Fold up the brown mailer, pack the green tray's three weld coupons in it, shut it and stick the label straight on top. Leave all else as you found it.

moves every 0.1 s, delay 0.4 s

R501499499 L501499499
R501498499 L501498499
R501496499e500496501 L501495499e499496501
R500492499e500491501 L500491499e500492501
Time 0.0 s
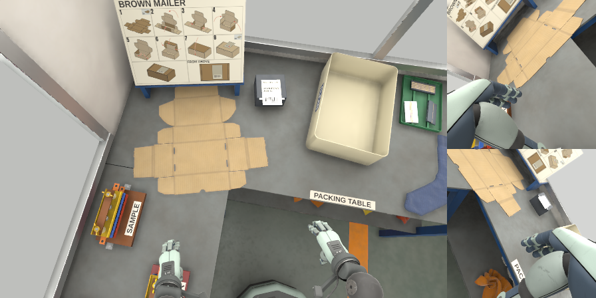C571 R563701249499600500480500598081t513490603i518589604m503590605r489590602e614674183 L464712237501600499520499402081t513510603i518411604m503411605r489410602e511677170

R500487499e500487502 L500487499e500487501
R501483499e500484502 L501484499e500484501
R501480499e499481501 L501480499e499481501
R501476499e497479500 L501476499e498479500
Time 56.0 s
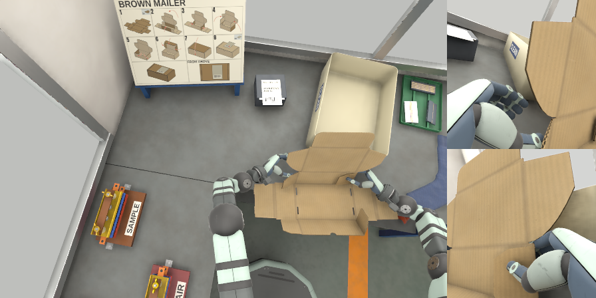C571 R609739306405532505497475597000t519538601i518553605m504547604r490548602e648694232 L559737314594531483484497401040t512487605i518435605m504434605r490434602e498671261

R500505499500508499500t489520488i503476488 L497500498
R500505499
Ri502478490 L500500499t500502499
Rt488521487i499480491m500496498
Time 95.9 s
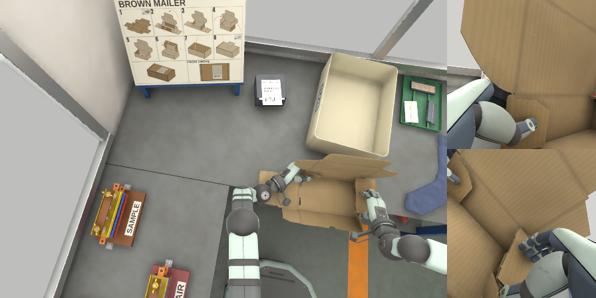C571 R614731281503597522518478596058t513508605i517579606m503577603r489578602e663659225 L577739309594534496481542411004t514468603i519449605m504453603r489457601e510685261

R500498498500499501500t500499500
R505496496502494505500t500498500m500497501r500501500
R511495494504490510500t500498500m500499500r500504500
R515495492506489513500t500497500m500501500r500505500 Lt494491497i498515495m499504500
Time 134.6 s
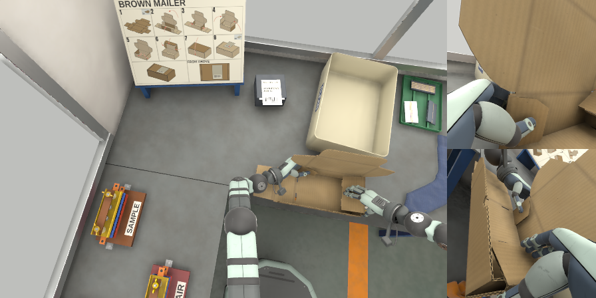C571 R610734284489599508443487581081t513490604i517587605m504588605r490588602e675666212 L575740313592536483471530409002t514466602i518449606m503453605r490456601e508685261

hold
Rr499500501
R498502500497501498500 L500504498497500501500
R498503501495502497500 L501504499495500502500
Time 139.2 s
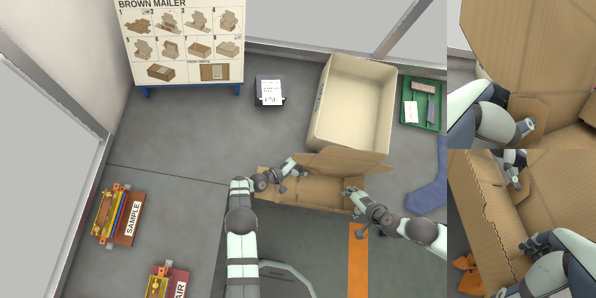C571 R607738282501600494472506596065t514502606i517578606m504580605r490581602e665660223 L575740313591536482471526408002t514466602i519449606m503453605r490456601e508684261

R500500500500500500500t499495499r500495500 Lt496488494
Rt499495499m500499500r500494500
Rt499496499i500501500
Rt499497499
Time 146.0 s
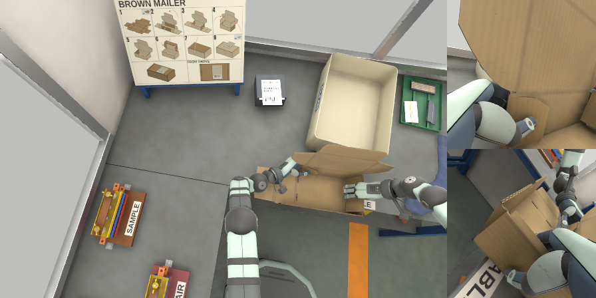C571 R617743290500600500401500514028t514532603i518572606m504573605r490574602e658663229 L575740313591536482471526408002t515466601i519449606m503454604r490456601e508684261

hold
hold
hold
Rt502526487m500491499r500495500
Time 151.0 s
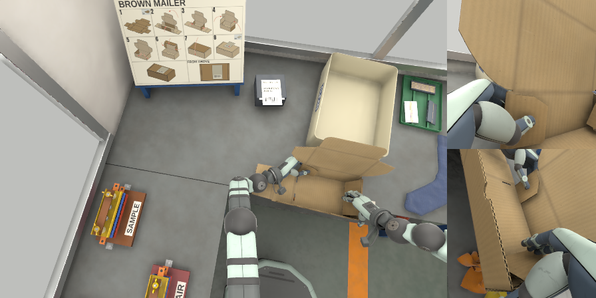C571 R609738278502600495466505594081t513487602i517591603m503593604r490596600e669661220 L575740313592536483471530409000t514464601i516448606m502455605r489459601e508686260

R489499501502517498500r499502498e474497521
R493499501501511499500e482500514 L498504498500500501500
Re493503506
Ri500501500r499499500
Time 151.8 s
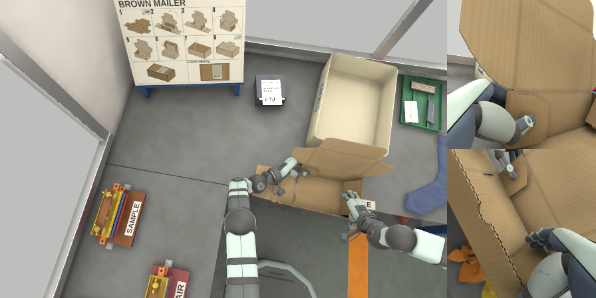C571 R604739277505600497496503600081t513481598i517598599m503599600r490601595e657660230 L575741312592536483471532410000t515464601i516448606m505454605r490460601e508687260

R499496503499497500500t500518505i500488504m500494502 L498504496502500500500
R499496503499497500500t501521505i500487504m500493502r499495503 L498504496504500500500
R500497504499498500500t501521503i500488503m500493501 L499504495505500500500
R500498504499498499500t501514502i500494501 L499505495505500499500t493476485i500526487
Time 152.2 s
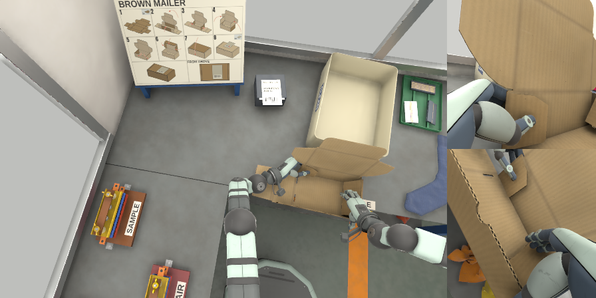C571 R604738278505600496494504600081t512483600i517597600m503598600r490597598e657659230 L575741312592536483471532410000t515464601i516448606m505454605r490460601e508687260

R500498504499497499500t501516501i500490503m500492503r499496502 L500505495505501499500
R500499505498497499500t500515502i500491504m500492504r500493501 L500505495505501500500
Rt501517501i500489503m500490503r500493501
Rt501518501i500491501r500492501
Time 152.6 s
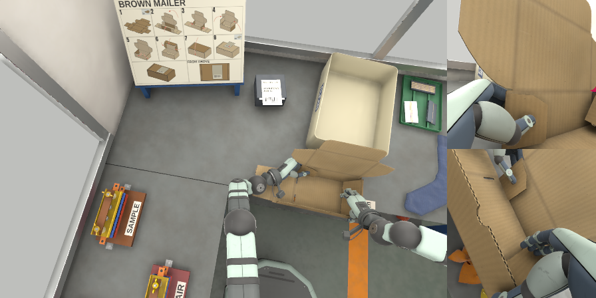C571 R604737279506600495490506599069t513504604i517582604m503590602r490592601e658659229 L575741312593535487472539412000t515463601i516448606m505454605r490460601e508689260

Rt502523497i500488498m500490499r500492500
Rt502513498i500496498m500495499r499490500
Rt502505498m500495499r499492500 L501504496
Rt502513495i500489497m500483499r499491500
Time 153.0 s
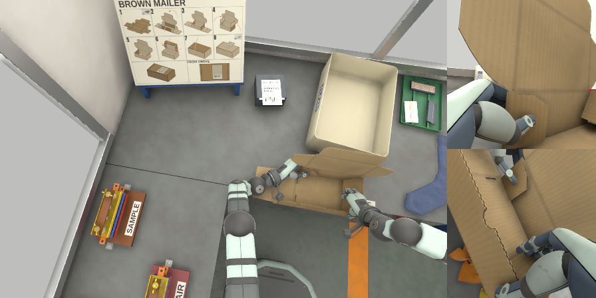C571 R604737280507600493487507599051t512511607i517570608m503579606r490586602e657658229 L574741312593535488473544414000t515464601i517448606m505454605r490460601e508691259

Rt501511497i500490498m500485500r500490500
R499499500t501508498i500494499r500488500
Rt501504499i500501500m500498500r500488500
Rt501503499r500488500
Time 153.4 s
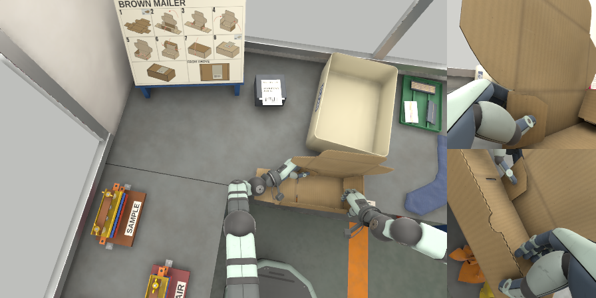C571 R604737281507600493487508599031t512518605i517559605m503565605r490575602e657658230 L574741312593535488473544414000t515464601i517448606m505454605r490460601e508691259

Rt501503500i500502501r500489500
R500500500t501502500i500502501m500501501
R503504499501500498500
R506508497501501495500m500501500
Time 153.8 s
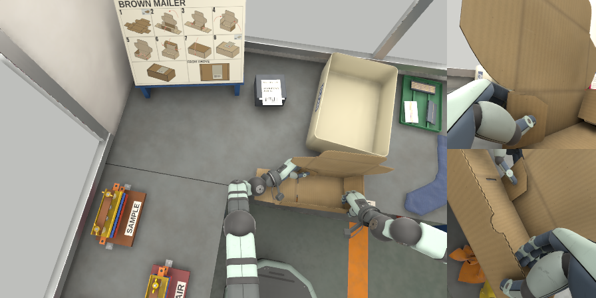C571 R604737281507600493487507599028t512517604i517557604m503559605r490563602e657658230 L574741312593535488473544414000t515464601i517448606m505454605r490460601e508691259

R507511496502501494500t500503500
R507511496503500494500i500501500
R507510496502498494500t499503500
R507507496501498495500
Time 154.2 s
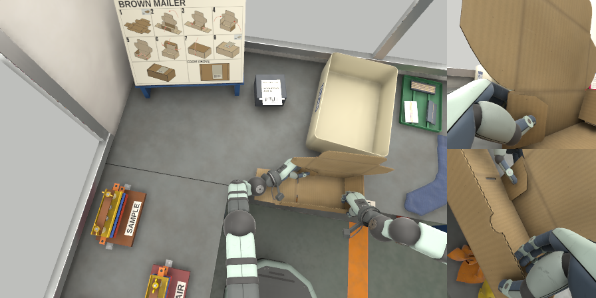C571 R605739280511599494488507599031t513516605i517559605m503560605r490557602e656659230 L574741312593535488473544414000t515464601i517448606m505454605r490460601e508691259

R506505497500499496500
R506504498500500497500
R506502499
R506501499500502500500
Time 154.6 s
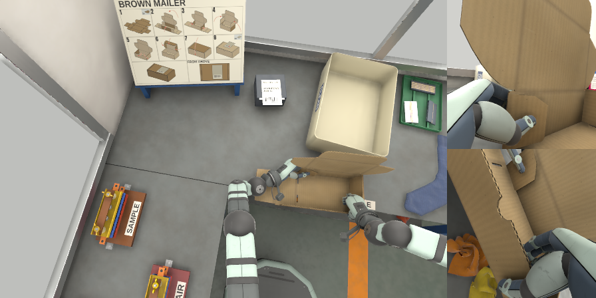C571 R608742279519598498487505599031t513517605i517560605m503561605r490556602e655660231 L575741312593535488473544414000t515464601i517448606m505454605r490461601e508691259

hold
hold
Rr499498500
hold
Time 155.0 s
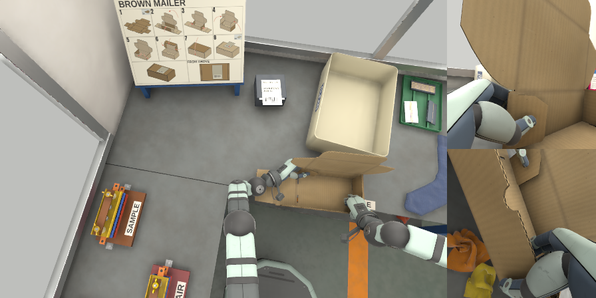C571 R609743279521598498488505599030t513518605i517560605m503561605r490557602e655660231 L575741311593535488472544414001t515464602i517448606m505454605r490461601e508691259

hold
R503502498
R503503498
R503504499
R503505499t500501500i500499500m500499501r499497500
hold
Rm500499500
Li499525488r500501499
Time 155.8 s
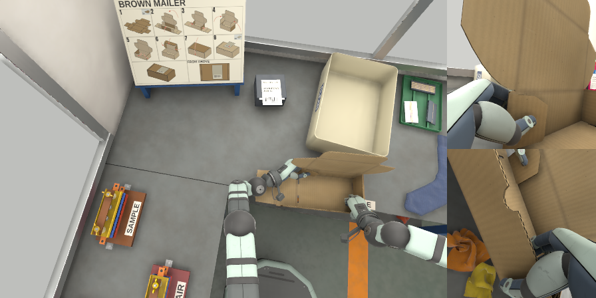C571 R610744279521598498488504599030t513518605i517560605m503561605r490556602e655660232 L575741311593535488472544414001t515464602i517448606m505454605r490461601e508691259

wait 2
R502503498
hold
R501502499
R500502499
hold
R500502499
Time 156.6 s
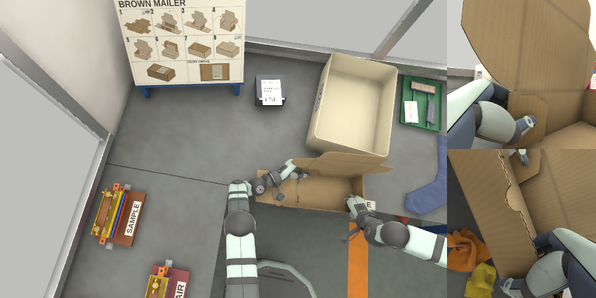C571 R609744279521598498488504599029t513518605i517559605m503560605r490556602e655660232 L575741311593535488473543414001t515464602i518448606m505454605r490461601e508691259

hold
R500501499
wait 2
R499501500
hold
R498501500
hold
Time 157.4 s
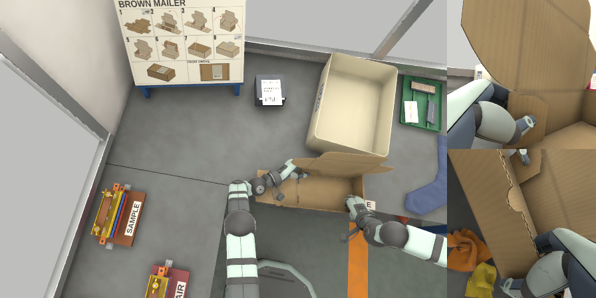C571 R609744279521598498488505599029t512518605i517559605m503560605r489555602e654660232 L575741311593535488473543414001t515464602i518448606m505454605r490461601e508691259

R498501500
R498501500
hold
hold
R499500499503505501500
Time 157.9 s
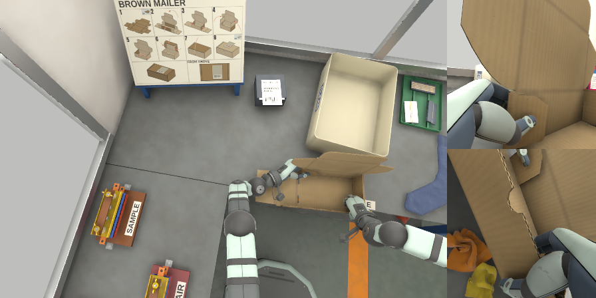C571 R609744279521598498488505599029t512518605i517559605m503560605r489555602e654660232 L575741311593535488473543414001t515464602i518448606m505454605r490461601e508691259

R500499499505509502500t500495501i500506501m500507501r500507502 Li498525489m500512493
R499499500506511502500t500483501i500517502m500518501r500520502
R498500501507511502500t500476499i500525500m500523500r499526501e491508506
Rt501479498i500518499m500519499r500520499 Li497522490r500502499
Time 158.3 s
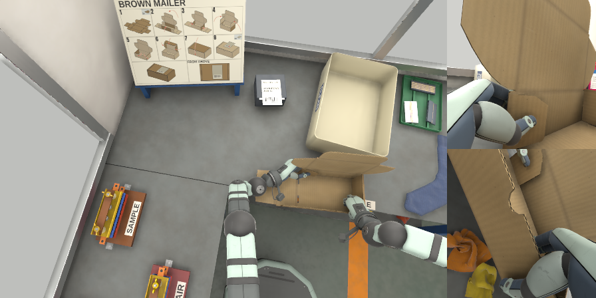C571 R608744279520598499491503600029t512518605i517559605m503560605r489555602e653661233 L575741311593535488473543414001t515465602i518448606m505454605r490461601e508691259

Rt501485497i500511498m500511499r500515498
R500500500500501500500t501490497r500514496
Rr500513496
Rt500499500r500505498 Lr501500500
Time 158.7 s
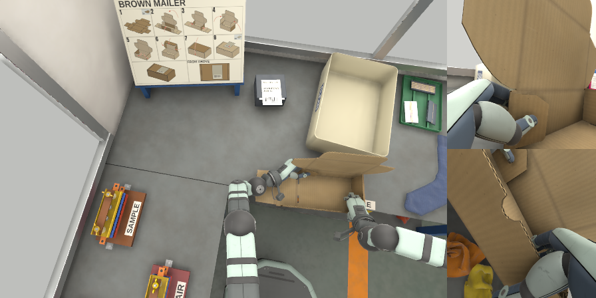C571 R608744279518598505504494600074t512496605i517582606m503582606r489578604e650663234 L575741312593535488473543414001t517465602i519449606m507453605r490461600e508691259

Rt500509503i500498501m500498500r499494501
Rr499490502
R502497501496499500500t500508502
R504492504490498502500t500507502i500497501m500497500r499493501
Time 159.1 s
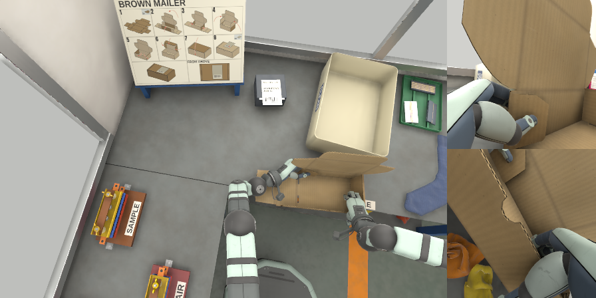C571 R608744280518598505505494600081t513487602i517585606m503586605r491592600e650663235 L575741312593535488473543414001t517465602i520449606m507453605r490462600e508691259

R505488508486497503500m500497500r499494500 Lm497514492
R505488509483495502500t500504501i500497500m500497500
R504488509483495501500i500499500
R504490508483495501500t499500500i500501499 L499504497i497524489m501509494
